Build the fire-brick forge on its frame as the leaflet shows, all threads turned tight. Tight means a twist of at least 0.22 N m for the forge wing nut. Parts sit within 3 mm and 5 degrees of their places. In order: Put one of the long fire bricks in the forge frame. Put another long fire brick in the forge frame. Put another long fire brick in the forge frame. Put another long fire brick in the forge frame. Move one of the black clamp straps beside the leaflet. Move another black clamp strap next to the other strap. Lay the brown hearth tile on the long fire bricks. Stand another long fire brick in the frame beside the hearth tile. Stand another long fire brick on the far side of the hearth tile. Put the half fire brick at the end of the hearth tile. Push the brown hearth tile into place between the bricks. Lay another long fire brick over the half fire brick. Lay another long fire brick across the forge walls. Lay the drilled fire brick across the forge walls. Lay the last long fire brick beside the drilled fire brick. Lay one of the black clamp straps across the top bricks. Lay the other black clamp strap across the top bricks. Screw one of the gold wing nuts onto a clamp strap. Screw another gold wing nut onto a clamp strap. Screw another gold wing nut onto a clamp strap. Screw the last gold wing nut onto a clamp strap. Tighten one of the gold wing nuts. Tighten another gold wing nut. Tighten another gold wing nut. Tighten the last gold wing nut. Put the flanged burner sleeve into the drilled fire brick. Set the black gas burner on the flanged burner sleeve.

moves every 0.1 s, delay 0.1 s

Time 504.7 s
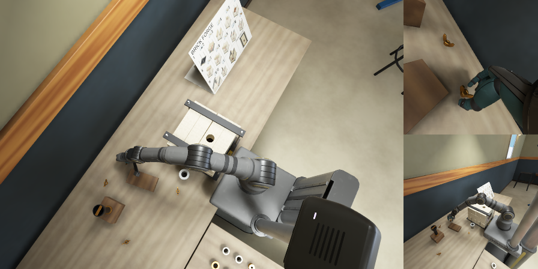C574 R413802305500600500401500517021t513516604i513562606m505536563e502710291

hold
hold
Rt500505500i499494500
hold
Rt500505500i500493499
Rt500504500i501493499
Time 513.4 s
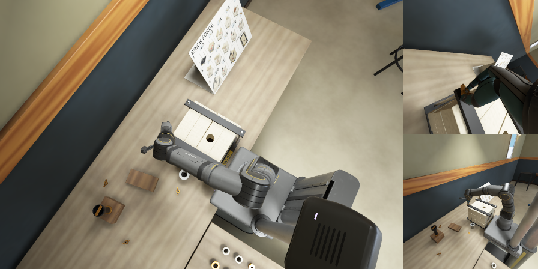C574 R469748323498600499503501600005t513526604i513550605m506537555e538677263

R508494490t500498500i500502500
R516495481t500498500i500502500m500500501
R513497475t500497500i500501500
R503499474t500494500i500504499m500500501
R491500478501500498500t500490500i500508498m500500502
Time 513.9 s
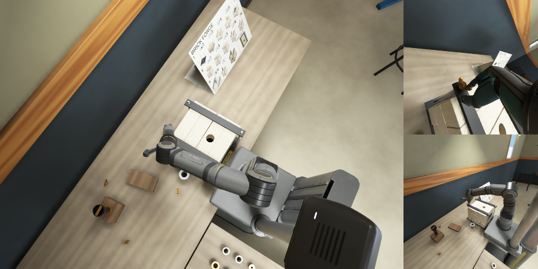C574 R472747318497600499503501600011t513523605i512557607m506537556e544675263

R482500483t500490500i501510498
R479500492501500498500t500494500i501507498m500500505
R478500500
R481500510
R484500517i502501501
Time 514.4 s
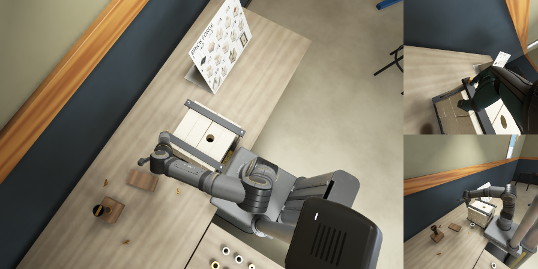C574 R467747312500600500503500600027t513513605i511568604m506536561e540678259

R492501521i503500501
R500501523
R511501520i501502501
R517500515
R521500506
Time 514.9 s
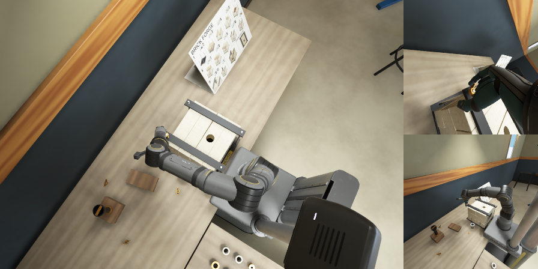C574 R464747318500600500503500600026t513513605i514566604m506537562e536679261

R522499497i499501501
R519500489i499500501
R515500484i499498500
R506500481
R498500480i498496499
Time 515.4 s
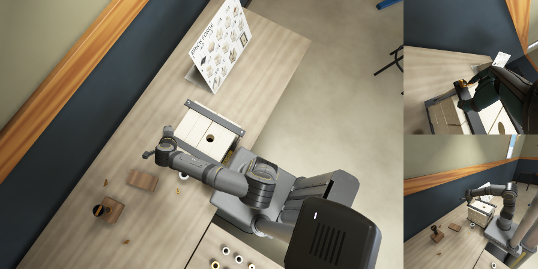C574 R471747318499600500502500600028t513513605i514569606m506537562e543676262

R490500483i498495499
R484500487i499494500
R480500495i500493500
R478500503i501494500
R481500512i502495500
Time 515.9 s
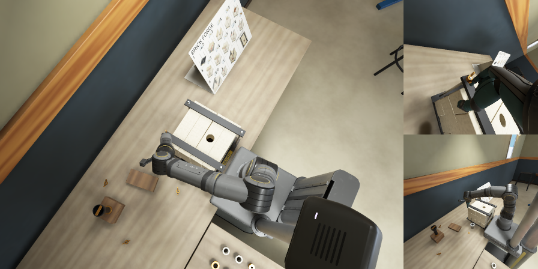C574 R469747311500600500503500600026t513513605i511567605m506537562e541677259

R485501518
R493501522
R501501523i501502500
R509501520i501504500
R516501515i501506500
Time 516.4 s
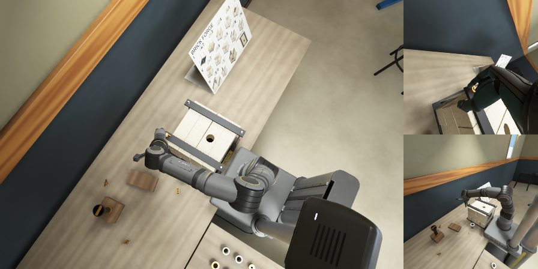C574 R464747317500600500503500600023t513513605i513559605m506537562e535680260

R521500507i500507500
R521500500i499507500
R516500496i499506500
R509500494i498504500
R503500495
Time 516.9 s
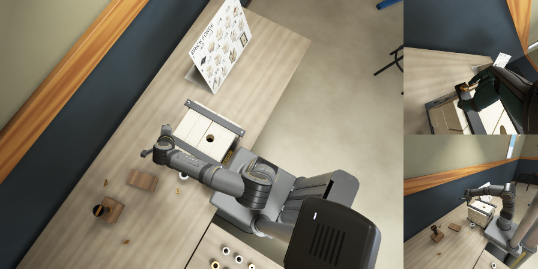C574 R470747319499600500502500600027t513513605i514568605m506537562e541677262

Ri498499500
Ri499497500
Ri499496500
Ri500495500
Ri500495500
